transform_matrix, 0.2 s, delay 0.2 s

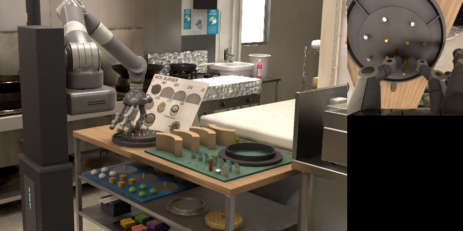R 451 295 72, -6 -1 -100, -98 -19 7, 12, tips 0 -19 175, 30 111 168, 0 15 177, -30 111 168. Camera -742 -1751 632, 56 80 -21, 82 -57 1
matrix: 0.193 -0.979 -0.065 0.451 -0.981 -0.193 -0.010 0.295 -0.003 0.065 -0.998 0.072; gripper: 0.012; thumb: 0.000 -0.019 0.175; index: 0.030 0.111 0.168; middle: 0.000 0.015 0.177; ring: -0.030 0.111 0.168

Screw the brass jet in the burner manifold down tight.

matrix: 0.140 -0.988 -0.065 0.451 -0.990 -0.140 -0.006 0.298 -0.003 0.065 -0.998 0.071; gripper: 0.020; thumb: 0.000 -0.025 0.175; index: 0.030 0.111 0.167; middle: 0.000 0.018 0.177; ring: -0.030 0.112 0.168
